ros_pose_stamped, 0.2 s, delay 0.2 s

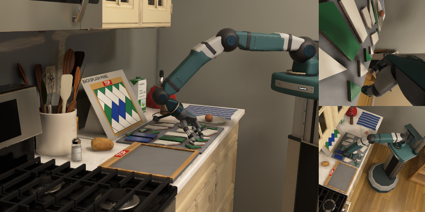R 493 -131 47, -20 57 -80, -94 -35 -1, 27, tips 16 18 125, 15 75 125, 6 44 74. Base. Camera 1523 1309 540, -49 -85 -20, -87 50 3
pose: {position: {x: 0.4929, y: -0.1315, z: 0.0465}, orientation: {x: -0.778, y: 0.540, z: 0.258, w: 0.189}}
gripper: {position: 0.0271}
thumb: {thumb_x: 0.0155, thumb_y: 0.0175, thumb_z: 0.1245}
index: {index_x: 0.0153, index_y: 0.0754, index_z: 0.1252}
middle: {middle_x: 0.0061, middle_y: 0.0437, middle_z: 0.0743}
base: {forward: 0.0000, left: 0.0000, turn_left: 0.000}

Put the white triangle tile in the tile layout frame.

pose: {position: {x: 0.4931, y: -0.1348, z: 0.0464}, orientation: {x: -0.772, y: 0.550, z: 0.260, w: 0.185}}
thumb: {thumb_x: 0.0153, thumb_y: 0.0168, thumb_z: 0.1247}
index: {index_x: 0.0152, index_y: 0.0756, index_z: 0.1254}
middle: {middle_x: 0.0061, middle_y: 0.0438, middle_z: 0.0746}
base: {forward: 0.0000, left: 0.0000, turn_left: 0.001}
